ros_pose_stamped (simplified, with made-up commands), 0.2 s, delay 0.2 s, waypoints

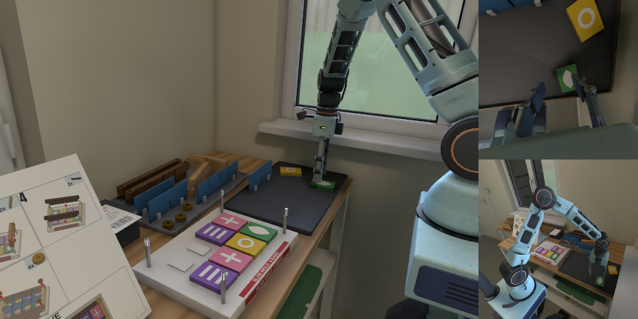R 376 -305 845, 0 0 -100, 11 -99 0, 65. Base. Camera 128 668 1237, 45 -82 -35, -87 -49 2
pose: {position: {x: 0.3759, y: -0.3052, z: 0.8449}, orientation: {x: -0.998, y: -0.056, z: -0.002, w: 0.001}}
gripper: {position: 0.0649}
base: {forward: 0.0000, left: 0.0000, turn_left: 0.000}

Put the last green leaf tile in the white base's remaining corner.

pose: {position: {x: 0.3687, y: -0.3311, z: 0.8430}, orientation: {x: -0.998, y: -0.061, z: 0.000, w: -0.003}}
base: {forward: 0.0003, left: -0.0005, turn_left: -0.001}
